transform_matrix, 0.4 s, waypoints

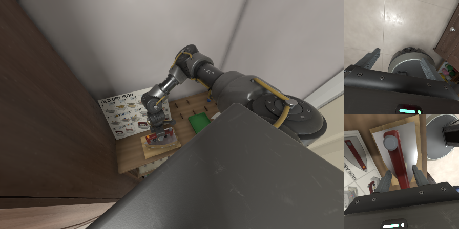R 409 -199 918, 0 0 -100, -94 34 0, 56. L -57 451 570, 0 0 -100, 93 -36 0, 110. Base. Head -40 55. Camera 105 -47 1608, 44 -37 -82, -64 -77 0
right matrix: -0.336 -0.942 0.001 0.409 -0.942 0.336 -0.001 -0.199 0.001 -0.001 -1.000 0.918; gripper: 0.056
left matrix: 0.365 0.931 0.003 -0.057 0.931 -0.365 0.000 0.451 0.001 0.003 -1.000 0.570; gripper: 0.110
base: 0.000 0.000 0.000
head: -0.698 0.959

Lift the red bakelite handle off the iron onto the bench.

right matrix: -0.342 -0.940 0.002 0.409 -0.940 0.342 -0.001 -0.199 0.001 -0.002 -1.000 0.914; gripper: 0.016
left matrix: 0.365 0.931 0.003 -0.057 0.931 -0.365 -0.001 0.452 0.000 0.003 -1.000 0.570
base: 0.000 0.000 0.001
